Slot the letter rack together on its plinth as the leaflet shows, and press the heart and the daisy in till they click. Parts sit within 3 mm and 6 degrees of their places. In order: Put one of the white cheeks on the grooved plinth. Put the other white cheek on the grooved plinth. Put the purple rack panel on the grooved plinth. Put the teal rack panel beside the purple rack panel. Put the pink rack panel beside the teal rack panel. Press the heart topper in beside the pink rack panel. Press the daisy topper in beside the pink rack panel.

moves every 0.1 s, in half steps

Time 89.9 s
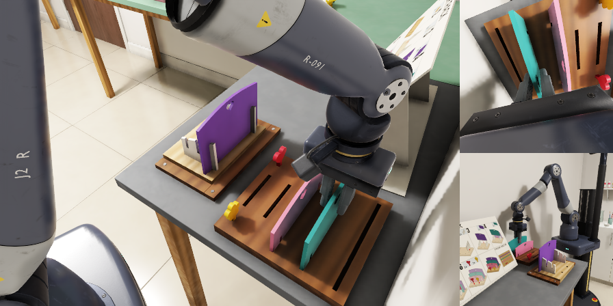C545 R534611327501600501419500559017e477497299

hold
hold
hold
hold
R499490499
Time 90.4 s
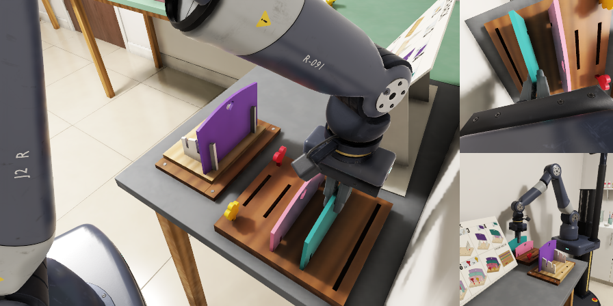C545 R534611327501600500419500559005e477497299

R499470499
R496444504
R489422514
R475412529
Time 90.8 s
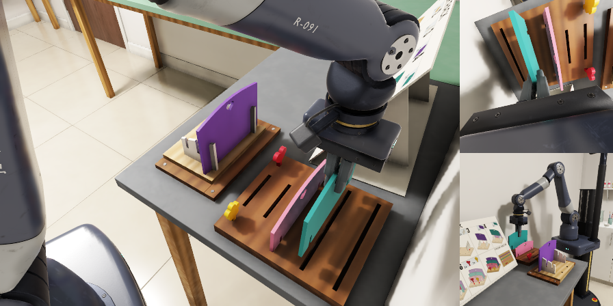C545 R533598329501600501419500559005e471494297

R461412543
R453424554
R447432563
R441442569
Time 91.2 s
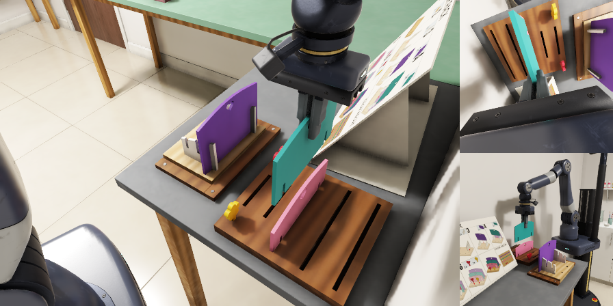C545 R522582342501600500419501559005e460490296

R437450573
R437458573
R435462576
R435466576
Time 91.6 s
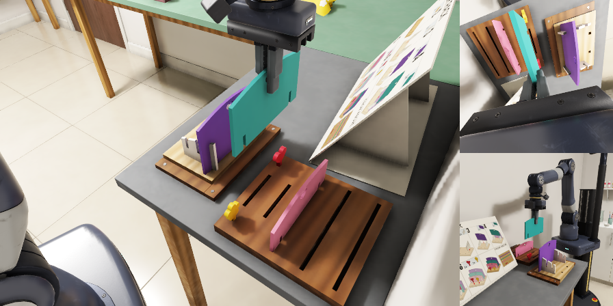C545 R507573358501600500419501559005e454489298

R433470577
R430478580
R432488579
R437512573
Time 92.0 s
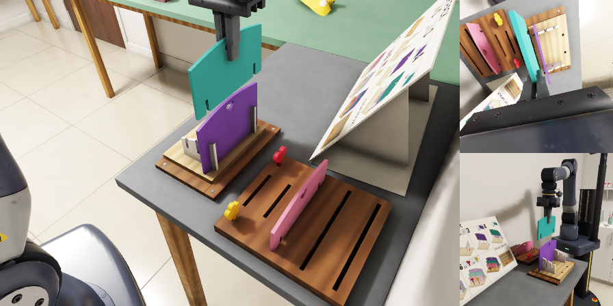C545 R492569376501600500419500559005e451489304

R448546559
R464572540
R482586519
R497576503
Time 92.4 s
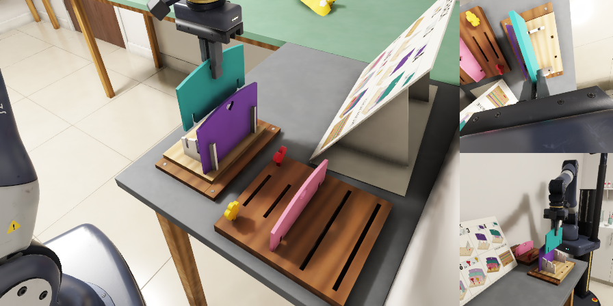C545 R486585383500600500419500559005e452493313

R501554496
R501530496
hold
R500500497
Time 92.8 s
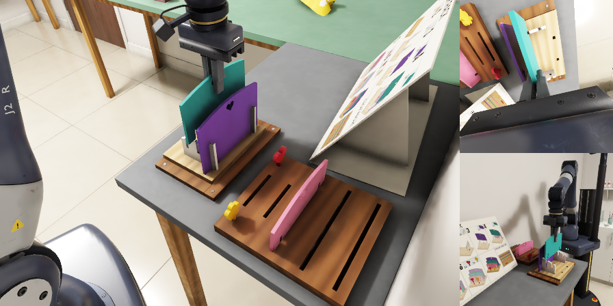C545 R486591383500600501419500559005e453494315

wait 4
R501498496
hold
hold
hold
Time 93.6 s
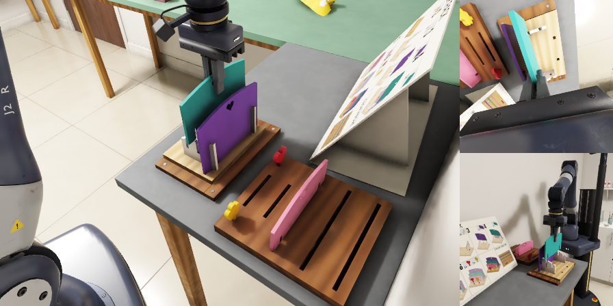C545 R486591383500600501419500559005e453494315

R501504499
R501510499
R501516499
R499522499
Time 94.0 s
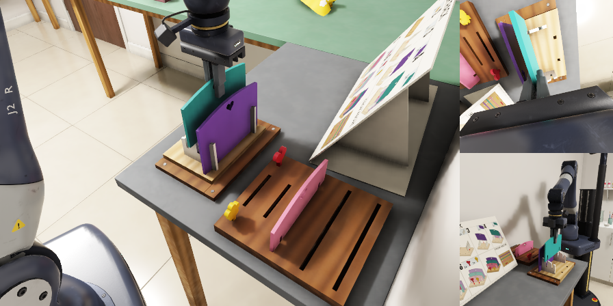C545 R486594383500600501419500559005e454494316

R499526499
R500526497
R500526497
R501526499
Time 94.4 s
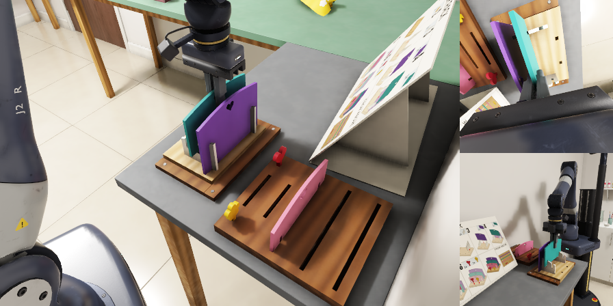C545 R486599383500600501419500559005e455496318

R500526497
R500526497
R499526499
R499524499
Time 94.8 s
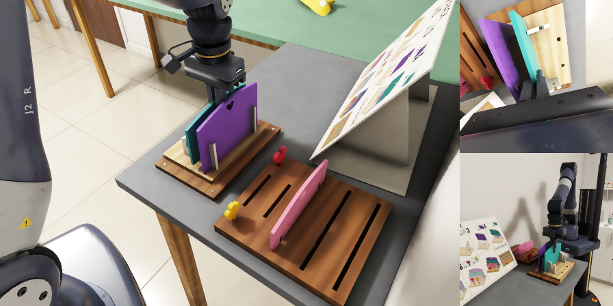C545 R486606383500600501419500559005e456498321

R500518497
R501512499
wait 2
R500498497
hold
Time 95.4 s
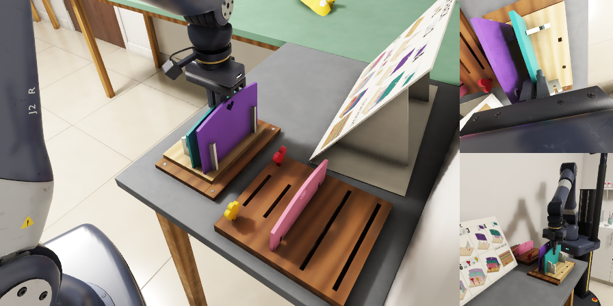C545 R486608383500600501419500559005e457499322

hold
hold
R501498499500500500512
hold
hold
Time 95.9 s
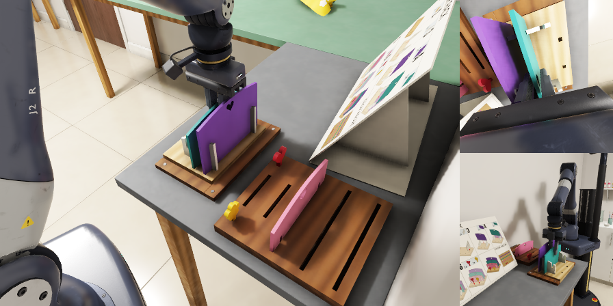C545 R486608383500600501419500559017e457499323

R499500499
R499492499
R500472497
R500450497
